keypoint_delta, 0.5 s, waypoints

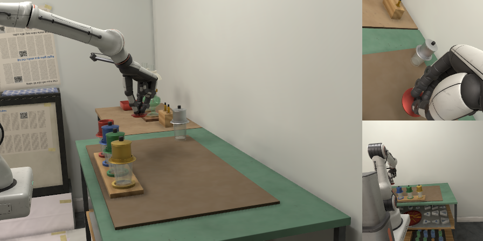R -172 296 1645, 2 100 1, 61 -2 79, 3, tips 21 53 177, 34 77 178, 9 77 178, -14 60 82, -31 58 74. Base. Camera 1270, -1 21 98, 100 3 0

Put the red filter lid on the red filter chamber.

R398485457500499502492500496t501506499i499496499m500499499r500500500l501499501 B500500500
